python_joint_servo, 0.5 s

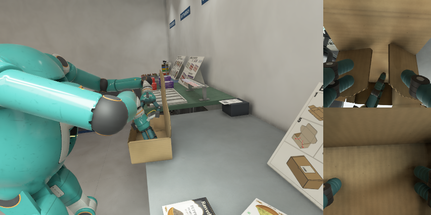R joints 75 32 -75 106 -135 91 4, 456 -34 821, 39 -8 -92, -10 -99 4, 92, tips 0 -54 145, 12 54 146, -12 56 146. L joints 41 56 -27 91 -76 78 20, 456 200 867, -6 -70 -71, 100 -9 0, 59, tips 0 39 145, 12 -37 147, -12 -37 147. Torso joints 472. Base. Camera 402 -735 1197, 12 95 -29, 98 -16 -9
right.servo_j([1.311, 0.555, -1.316, 1.847, -2.353, 1.582, 0.075])
right.gripper.move(0.092)
right.move_thumb(0.000, -0.054, 0.145)
right.move_index(0.012, 0.054, 0.146)
right.move_middle(-0.012, 0.056, 0.146)
left.servo_j([0.719, 0.975, -0.473, 1.581, -1.335, 1.368, 0.345])
left.gripper.move(0.059)
left.move_thumb(0.000, 0.039, 0.145)
left.move_index(0.012, -0.037, 0.147)
left.move_middle(-0.012, -0.037, 0.147)
torso.move(0.472)
base.move(0.000, 0.000, 0.000)

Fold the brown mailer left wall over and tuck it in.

right.servo_j([1.300, 0.549, -1.329, 1.832, -2.359, 1.572, 0.080])
right.gripper.move(0.093)
right.move_thumb(0.000, -0.058, 0.146)
right.move_index(0.012, 0.054, 0.147)
right.move_middle(-0.012, 0.051, 0.148)
left.servo_j([0.745, 0.926, -0.518, 1.634, -1.392, 1.316, 0.430])
left.gripper.move(0.093)
left.move_thumb(0.000, 0.055, 0.145)
left.move_index(0.012, -0.054, 0.147)
left.move_middle(-0.012, -0.054, 0.146)
torso.move(0.471)
